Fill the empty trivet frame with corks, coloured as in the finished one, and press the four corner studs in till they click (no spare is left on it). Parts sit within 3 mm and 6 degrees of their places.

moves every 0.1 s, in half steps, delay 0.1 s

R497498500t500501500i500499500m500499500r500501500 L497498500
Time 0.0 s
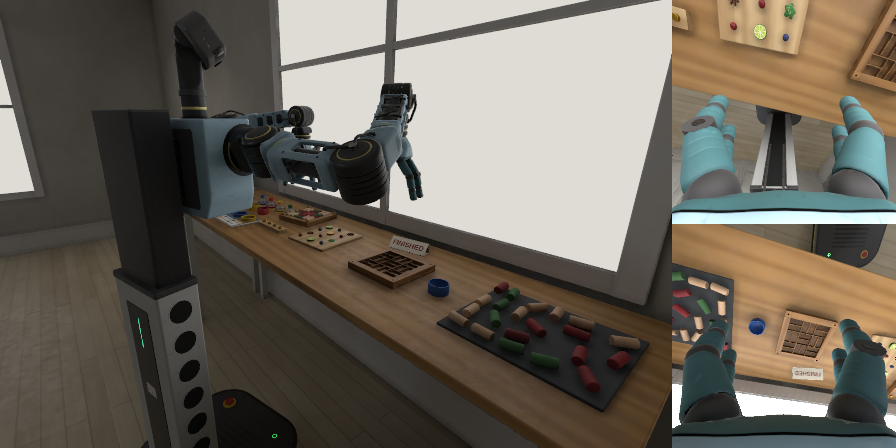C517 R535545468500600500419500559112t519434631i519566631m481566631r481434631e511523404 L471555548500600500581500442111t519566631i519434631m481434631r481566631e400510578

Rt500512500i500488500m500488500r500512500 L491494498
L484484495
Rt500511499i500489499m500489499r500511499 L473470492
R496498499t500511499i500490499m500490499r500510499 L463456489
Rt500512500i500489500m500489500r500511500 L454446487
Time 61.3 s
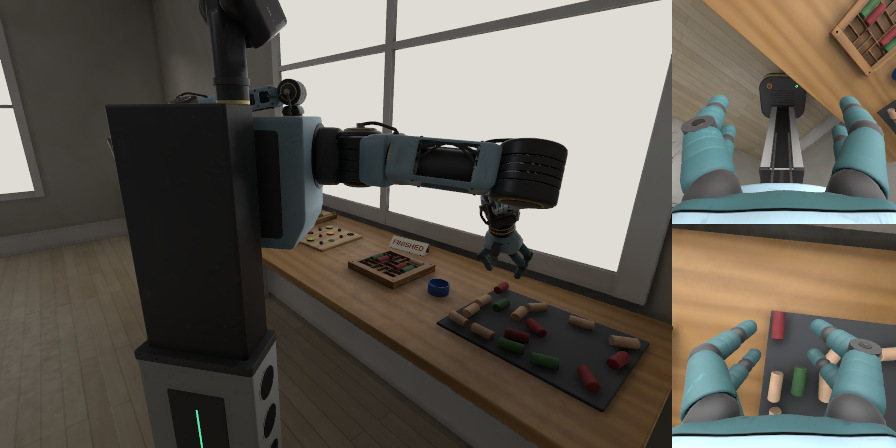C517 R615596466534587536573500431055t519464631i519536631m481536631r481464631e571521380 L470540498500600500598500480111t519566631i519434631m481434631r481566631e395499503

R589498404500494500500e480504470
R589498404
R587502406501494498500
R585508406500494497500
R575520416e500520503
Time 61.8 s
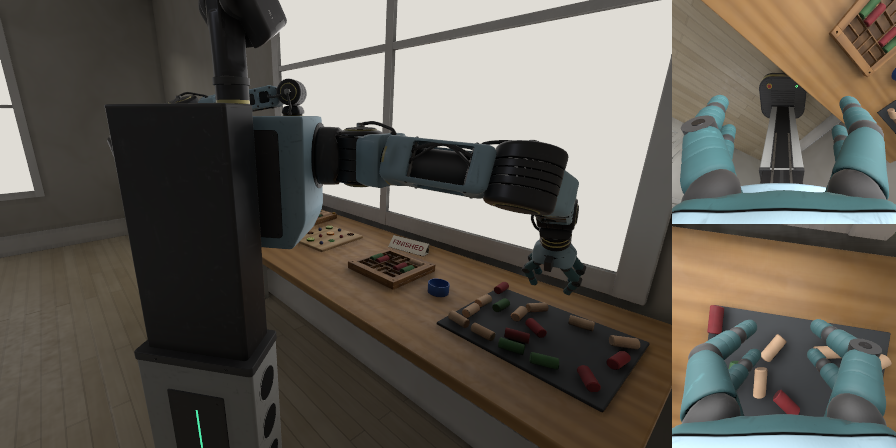C517 R636597443532587538575501434055t519464631i519536631m481536631r481464631e567522373 L470540498500600500598500480111t519566631i519434631m481434631r481566631e395499503

R561528431500496497500e505528509
R541534453e507528513
R524534473
R510522487
R502510494498500499500
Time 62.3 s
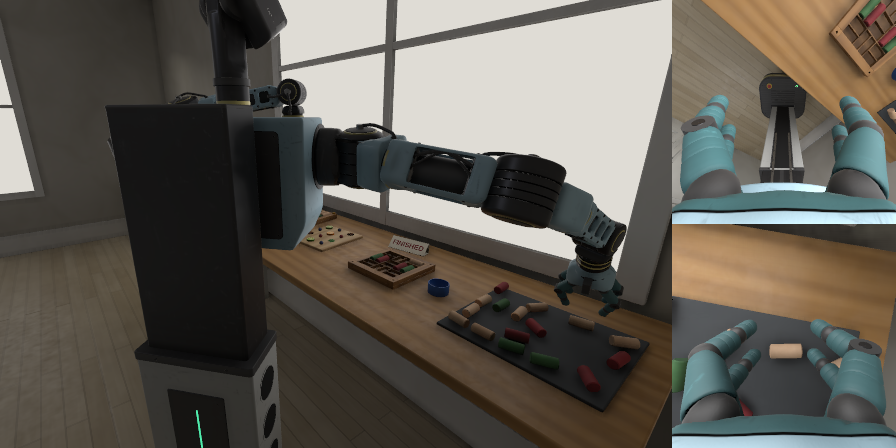C517 R646604433532586539577500436055t519464631i519536631m481536631r481464631e567526375 L470540498500600500598500480111t519566631i519434631m481434631r481566631e395500503

hold
hold
R496512499
R497524500t500505500i500495500m500495500r500505500
R497530500t500504500
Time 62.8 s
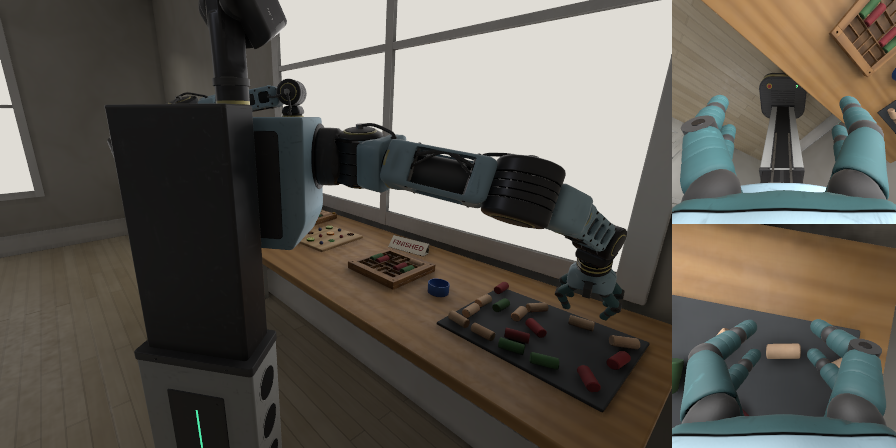C517 R646605433532587538577500436055t519465631i519535631m481536631r481465631e568526375 L470540498500600500598500480111t519566631i519434631m481434631r481566631e395500503

R497526500t500504500
R496518499t500503499i500495499m500495499r500505499
R496512499t500501500i500499500m500499500r500501500
hold
hold
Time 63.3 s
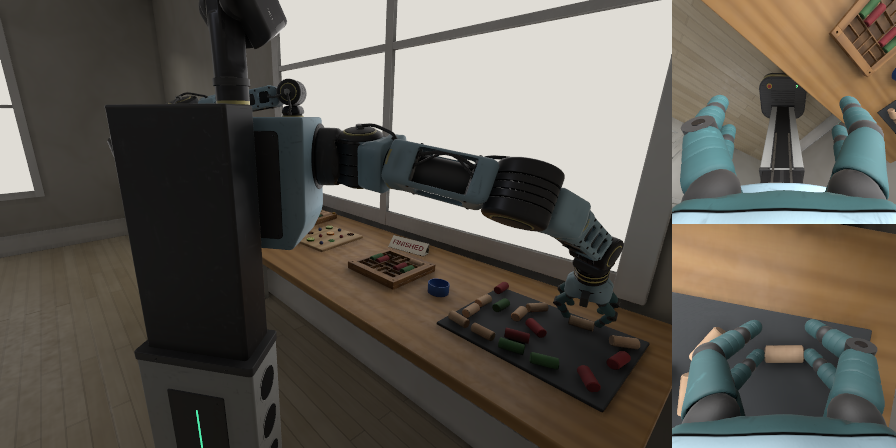C517 R645610433532587538577500436044t519470631i519530631m481531631r481469631e569528377 L470540498500600500598500480111t519566631i519434631m481434631r481566631e395499503

hold
R498498499
hold
Rm500498500
hold
hold
Rr500502500
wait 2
R498482499
R496464499
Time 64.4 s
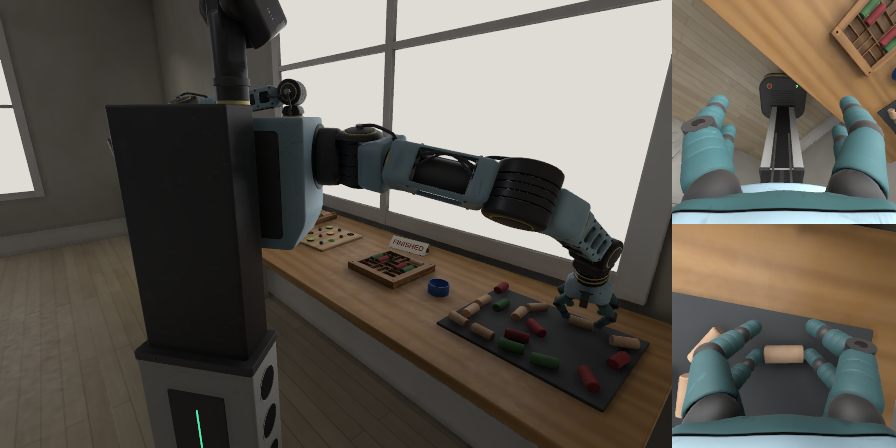C517 R646610433532587538577500436045t519469631i519530631m481531631r481469631e569528377 L470540498500600500598500480111t519566631i519434631m481434631r481566631e395499503

R485444509m500498500
R473434522500502500500r500502500e489478479
R449438544500504500500
R429448566
R411466580502504501500
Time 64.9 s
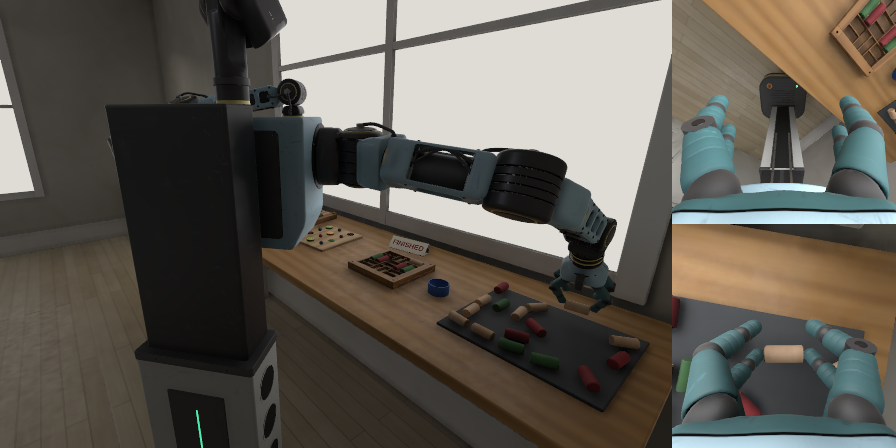C517 R642600437533587538576499435045t519469631i519531631m481531631r481469631e567524373 L470540498500600500598500480111t519566631i519434631m481434631r481566631e395499503

R405480588502504501500e505482506
R402490588502506501500e509494512
R402496588502506501500r500503499e514500521
R402498588502506501500m500497500e520504530
R401498590502506501500e526506542
